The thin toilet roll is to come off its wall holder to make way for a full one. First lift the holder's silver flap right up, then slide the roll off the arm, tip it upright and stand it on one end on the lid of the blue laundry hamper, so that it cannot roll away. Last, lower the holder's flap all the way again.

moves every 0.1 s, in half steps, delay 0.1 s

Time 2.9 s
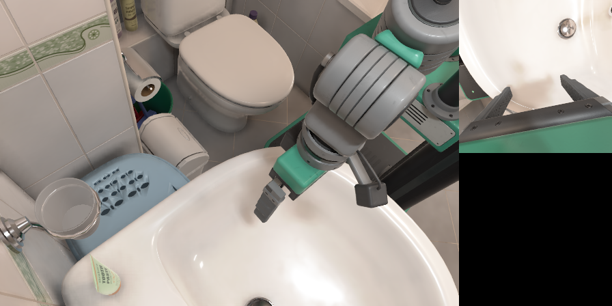C562 R538627301500600500424500435110e599531365

hold
R499486504
R498466508499500504500
R493442523496502507500
R489428543493502510500
R484440568490504514500
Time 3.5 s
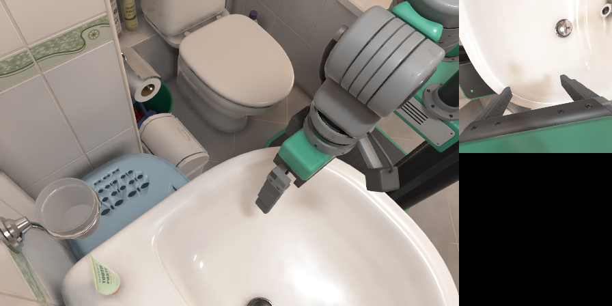C562 R537618305496600497423495436110e603525371

R481472592489504517500
R478498608489504517500
R475508611490504518500
R475510610490504520500
R475512610488504519500
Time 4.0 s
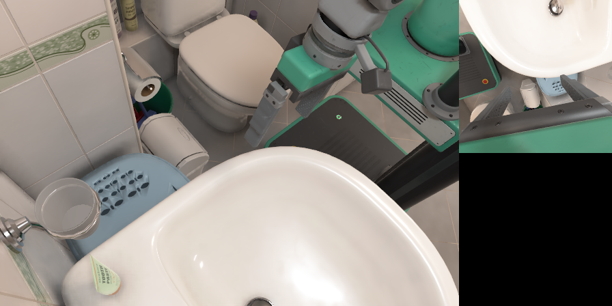C562 R531616330480597488424477440110e616516389

R475518610488504519500
R472526608487504521500
R471538602487506521500
R468548599487506523500
R467560590487506523500
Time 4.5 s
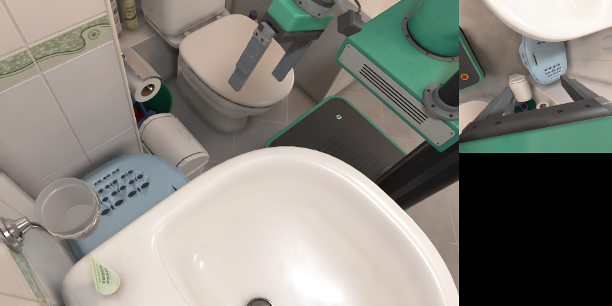C562 R525622353465591478427459446110e624515398

R465568581486504525500
R466578573484504525500
R465586562485506523500
R464592556485506523500
R464596550487506523500
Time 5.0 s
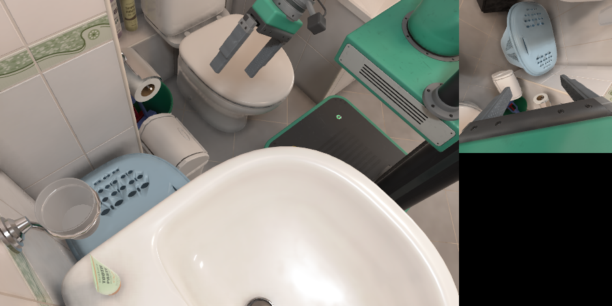C562 R517640372447579469435439455110e618518401

R464596550487506523500
R465596548485504523500
R466596550484504525500
R466594550484506525500
R466596550484506525500
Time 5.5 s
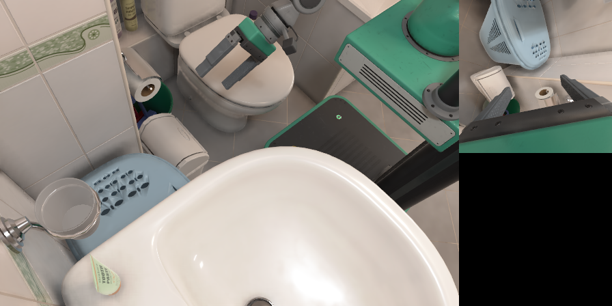C562 R508663384432563463446423466110e595535410

R464596550485504523500
R466596550485504523500
R467596548484504525500
R469594547487504523500
R470592545487504523500
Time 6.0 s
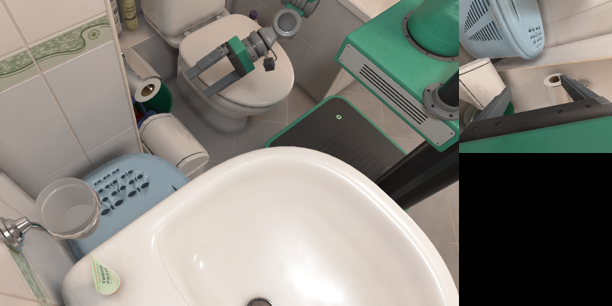C562 R499686397420544459461410478110e581569428

R476576539488504519500
R483560528490504514500
R489534517495502509500
R494518505
hold
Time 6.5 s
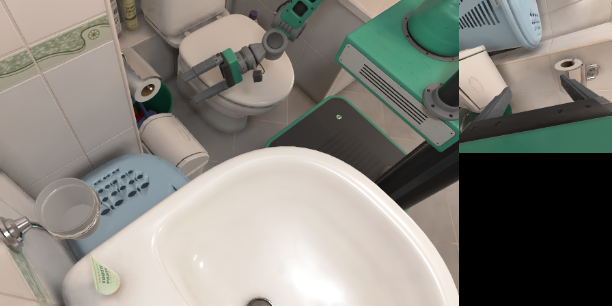C562 R495701405415531458472405486110e581600436

hold
hold
R479502500
R458502500
R439504501
R436504504
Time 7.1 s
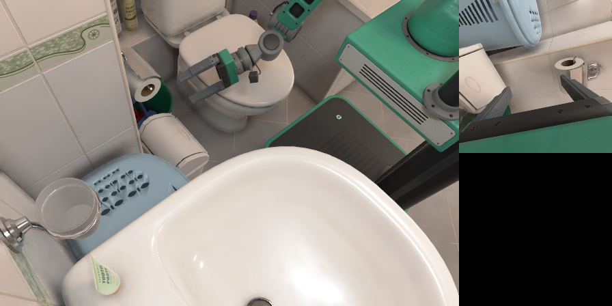C562 R489701404415531458472405486110e579602434

R434504503
R439500502
R460488501
R480476502
R497468503
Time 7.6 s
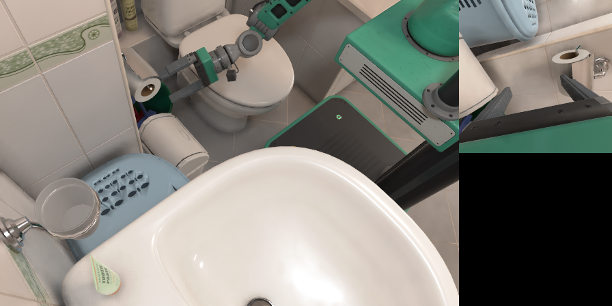C562 R476701405415531458472405486110e575605432

R505462506
R510452509
R510438509
R503428505
R496424499500500500500
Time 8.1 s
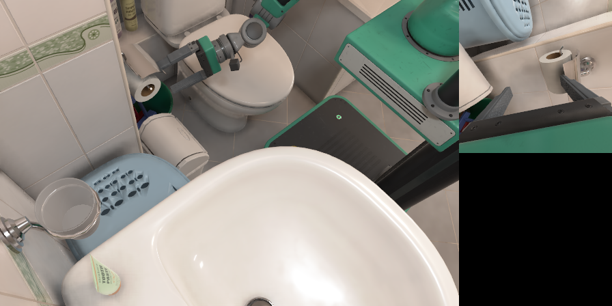C562 R478691407414531458472405487110e576594433

R492428491
R484432485
R479446479
R475456478
R475466478
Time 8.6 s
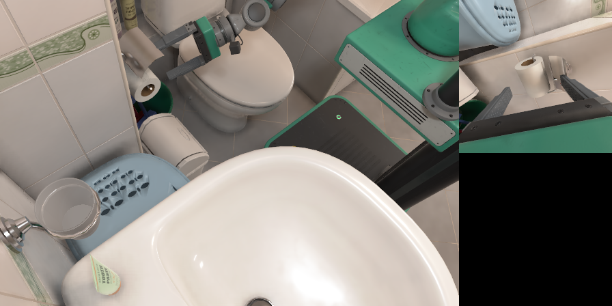C562 R475675405414531459472405486110e576579431

R476472482
R487484488
hold
R498496499
hold
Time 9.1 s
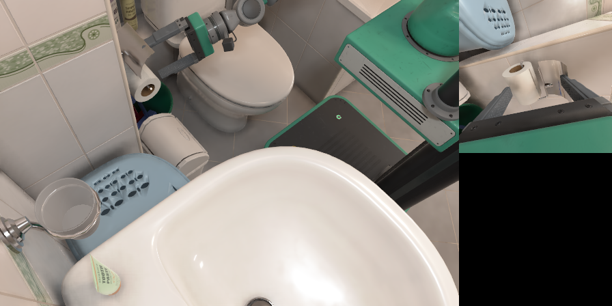C562 R471670401415531459472405486110e575574427

hold
hold
R506506502496502507500
R510516501493506515500
R519530499491508524500
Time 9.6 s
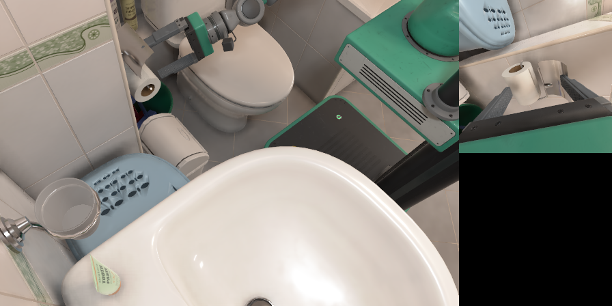C562 R471670401414529459474404488110e574578428

R521538498488512532500
R518544497483512535500
R505540491481512536500
R484534478480508534500
R466528467479504529500
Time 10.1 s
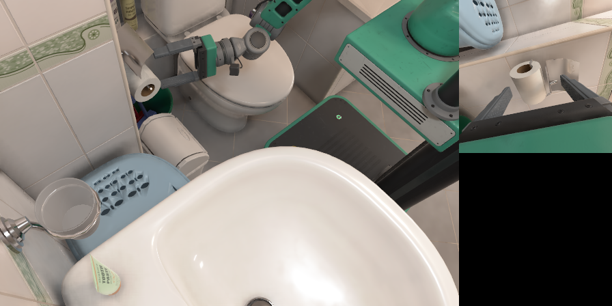C562 R474678400407504464496400499110e576602428

R456516466483502522500
R459508471487502517460
R461500478490502512460
R468498482494500507460
R478496489497500503500
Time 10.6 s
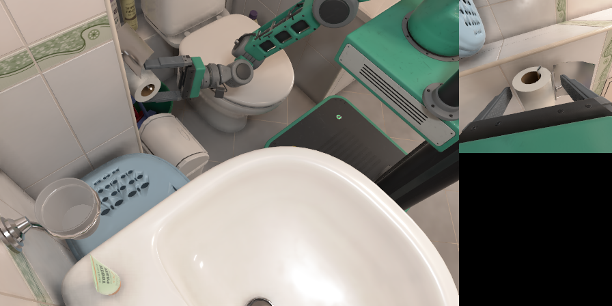C562 R465682393407482467514402512110e577628420

R491498495499500502460
hold
R500502500
hold
hold
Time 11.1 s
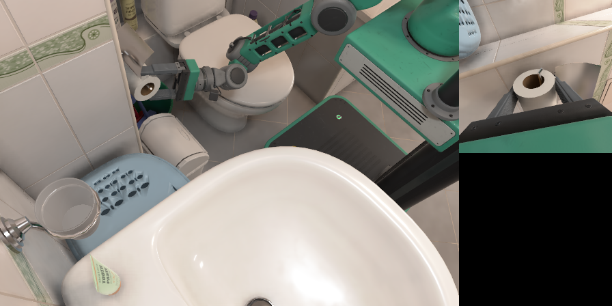C562 R462681392408480467517402513075e577630418

hold
R500502500499500498500
hold
hold
hold
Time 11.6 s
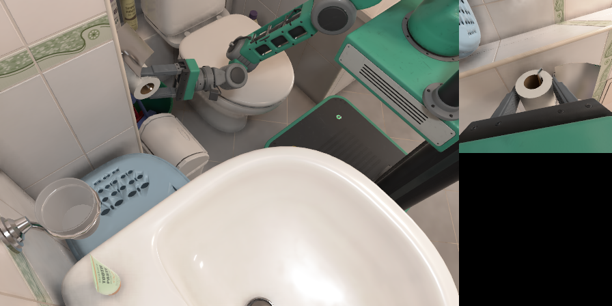C562 R462681392408480467516402513067e577630418

R509498497
R518492495501500496500
R524488489502500494500
R524488482504500493500
R527494473509500492500
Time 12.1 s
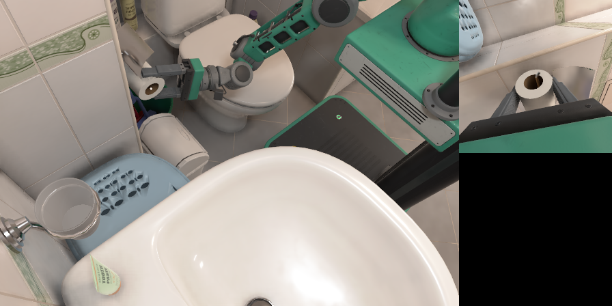C562 R466680390407484467513402512067e575622419

R532496464511500491500
R542502452513500485500
R549504442516498482500
R556506433519498479500
R556506431518498476500
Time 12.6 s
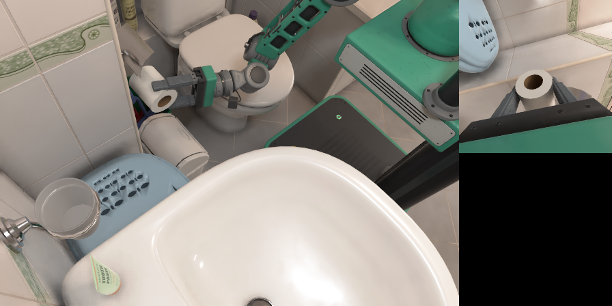C562 R476680378406500466500400499066e572603414

R554504431514500475500
R545500434507498475500
R524496440493496473500
R502490452479496473500
R490488457471496472500
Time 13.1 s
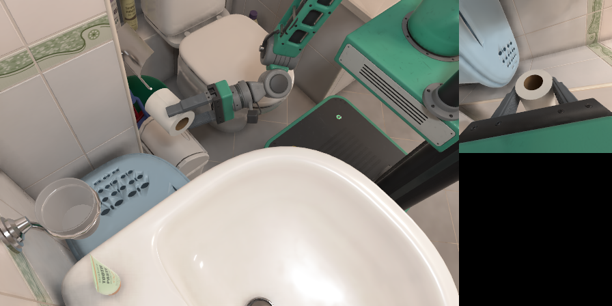C562 R485680364409519464481402497066e568584404

R489488459469496472500
R488488457468494474500
R490490457468496474500
R489494455468496474500
R489494453469498472500
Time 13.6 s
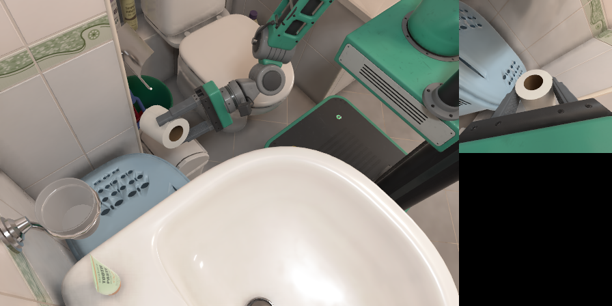C562 R482677353416529454457413523067e565573399

R489500453469500472500
R489502453470502474500
R488506448470502474500
R486506448468502474500
R488508448469502472500
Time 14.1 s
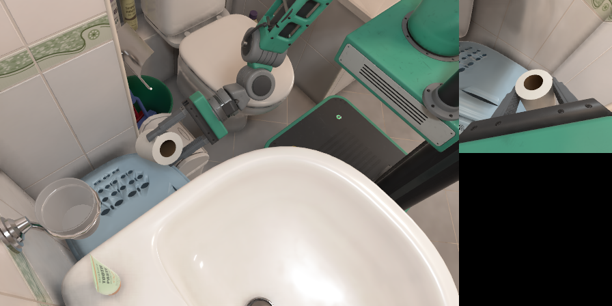C562 R480678341423534446441432542066e564572395

R488508448469502472500
R488506448468504474500
R488508448468504474500
R488508448469504472500
R486506448469502472500
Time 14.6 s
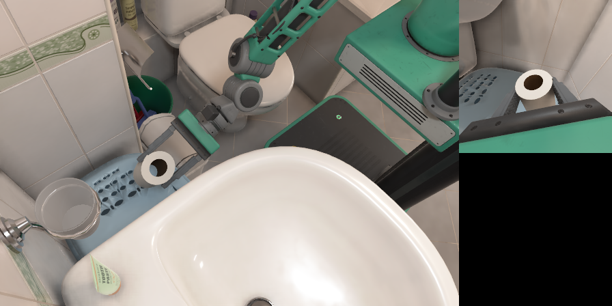C562 R477680329429536439429461559066e562576390

R488506448468502474500
R490508449470502474500
R490512455473504477500
R492518464479502481500
R496530480486502490500
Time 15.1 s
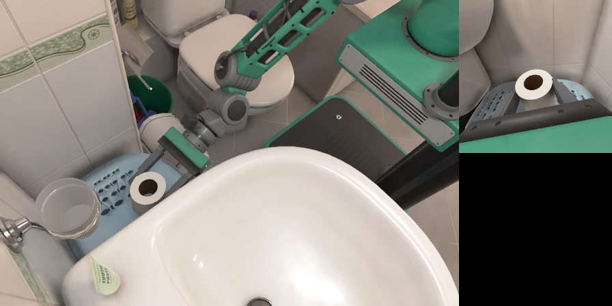C562 R474683316436534431426495567067e561585385

R498536491
R500528500
hold
hold
hold
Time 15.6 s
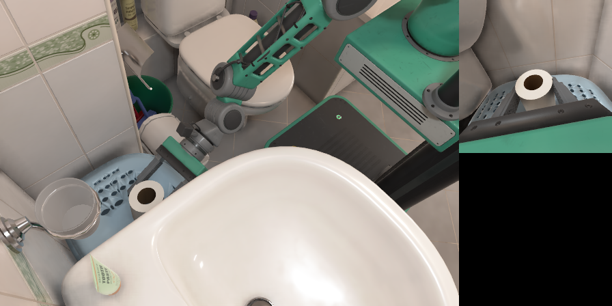C562 R473688315436533431426498567066e561591385

R502506501
R500514500
R500518500
R500516500500500500540
R500510500500500500540
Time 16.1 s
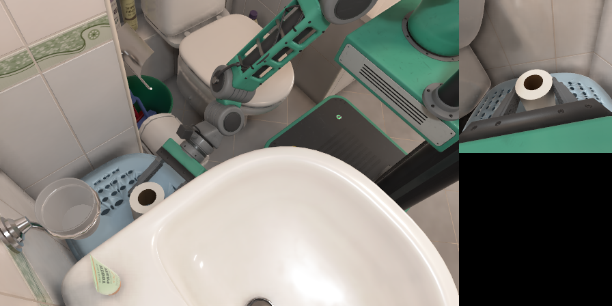C562 R473691315436533431426498567067e561594385

R500506500500500500540
R502506501500500500540
R502506501500500500540
R500500500500500500537
hold
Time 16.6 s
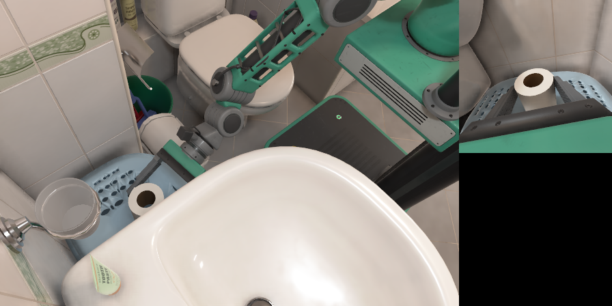C562 R473692315436533430426499567087e561595385

hold
hold
hold
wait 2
R514492517
R531482534
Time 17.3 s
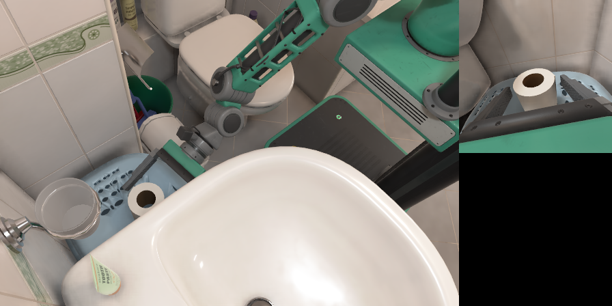C562 R473692315436534431426499567110e561594385

R551470559
R562460573
R560448585502502499500
R549436588504502495500
R530426586507504492500
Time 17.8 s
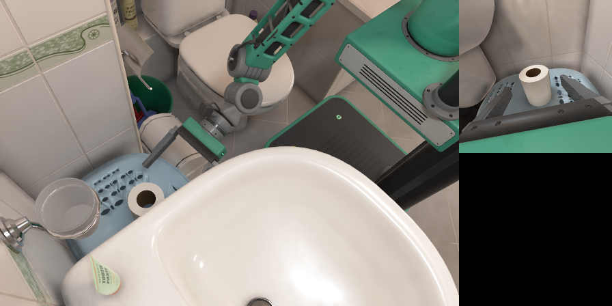C562 R485685329436535431427498568110e561581394

R515418584507506490500
R502412582509508490500
R500410584510510488500
R498412583510510486500
R496414584508508486500
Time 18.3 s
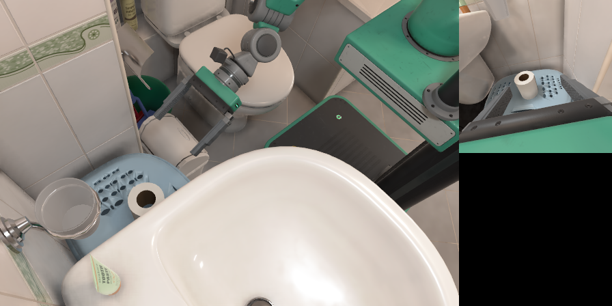C562 R489665350435544438431499572110e569555405

R483422591507506490500
R469436597507506492500
R452458598
R443476592503502497500
R450488575
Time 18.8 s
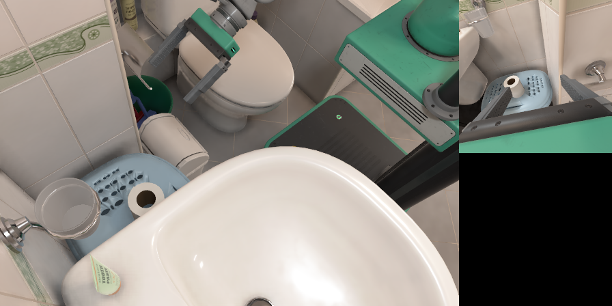C562 R482647374435552445435500576110e578540415

R463490554
R481496528
hold
hold
hold
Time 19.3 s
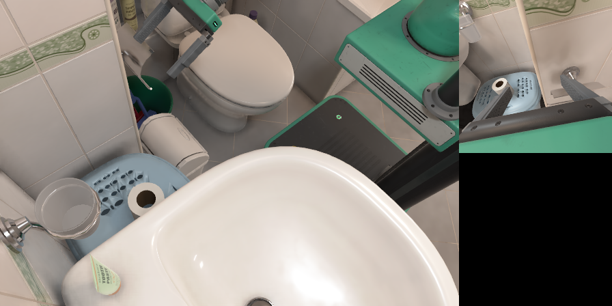C562 R476646383436553445435500576110e577542419

R502514501
R503530503
R511540512
R520538518
R529540523
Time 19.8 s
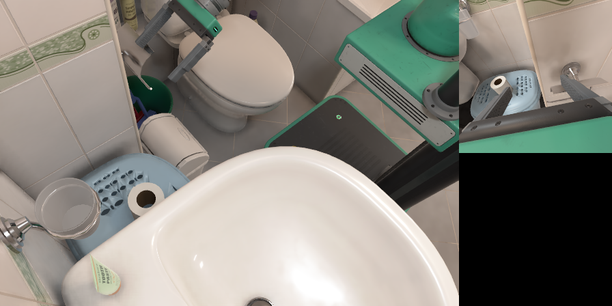C562 R477651384436553445435500576110e575545420

R529546523
R525552520
R519554514
R512558508
R505560504
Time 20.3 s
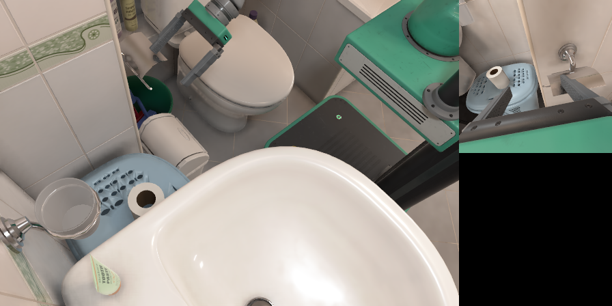C562 R483661389435553446435499576110e574551425

R498554499
R495544496
R493534494
R492528493
R495518494
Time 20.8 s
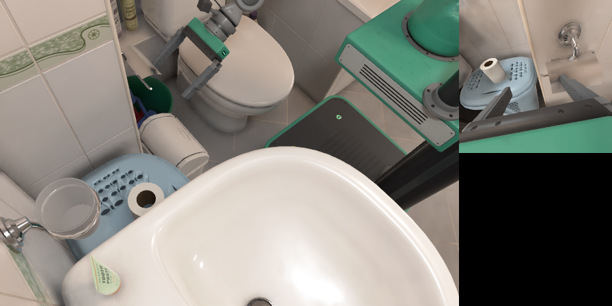C562 R483673389436553445435500576110e570561426

R499508498
hold
hold
R509498505
R523488513
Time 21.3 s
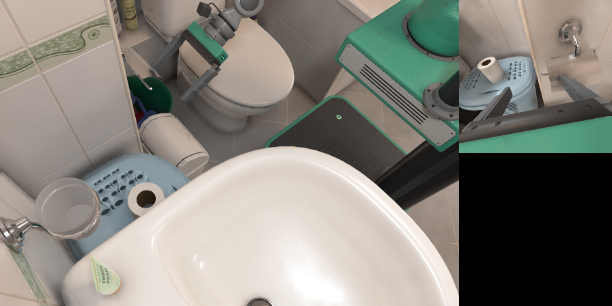C562 R482675389435552446435499576110e569562426

R539470524
R551458532
R554456535
R553458533
R543466525
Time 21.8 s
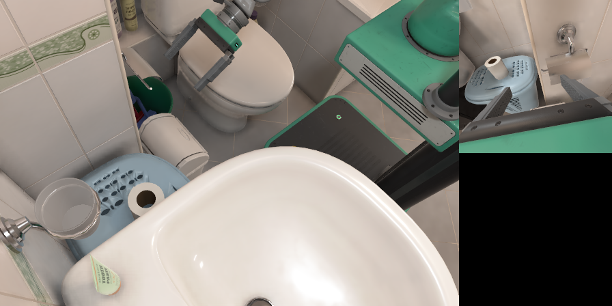C562 R491668394435553445435499576110e575554430

R530476519
R516488511
hold
hold
hold
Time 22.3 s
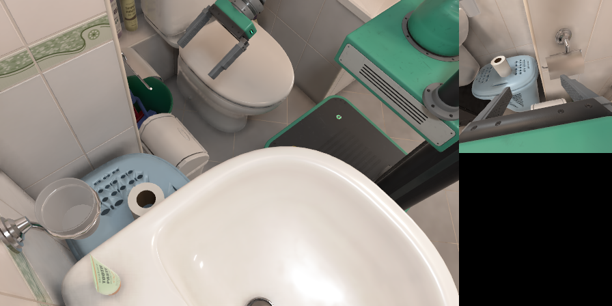C562 R498663399435553445435500576110e580549433

hold
hold
hold
hold
hold
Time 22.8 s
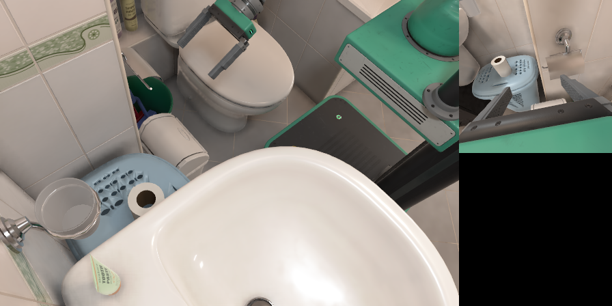C562 R498663399435553445435500576110e580549433

hold
hold
hold
hold
hold
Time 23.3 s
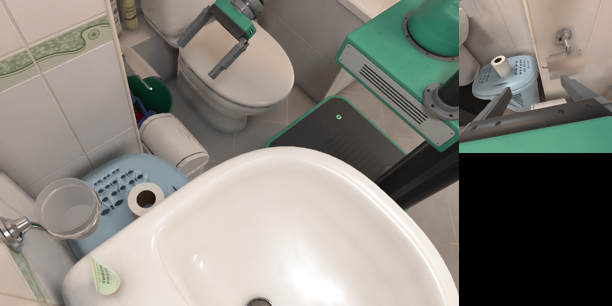C562 R498663399435553445435500576110e580549433

done
